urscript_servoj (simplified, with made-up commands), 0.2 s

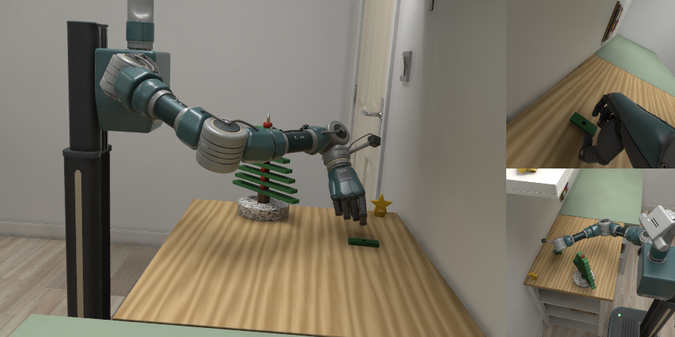R joints 65 36 -71 82 31 -103 129, 647 -251 45, 27 1 -96, 7 -100 1, 22, tips 16 21 106, 17 73 108, 6 43 74, -10 40 66, -21 39 60. Torso joints 628. Base. Camera 439 -1417 409, -4 98 -21, 100 5 5
servoj([1.1280, 0.6311, -1.2311, 1.4372, 0.5330, -1.7931, 2.2500])
rq_move(198)
set_thumb([0.016, 0.021, 0.106])
set_index([0.017, 0.073, 0.108])
set_middle([0.006, 0.043, 0.074])
set_ring([-0.010, 0.040, 0.066])
set_little([-0.021, 0.039, 0.060])
set_torso([0.628])
set_base([0.000, 0.000, 0.0000])

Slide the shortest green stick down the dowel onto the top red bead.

servoj([1.1228, 0.5762, -1.2312, 1.3081, 0.5276, -1.7969, 2.3142])
set_thumb([0.016, 0.022, 0.106])
set_little([-0.022, 0.039, 0.059])
set_base([0.000, 0.000, -0.0002])
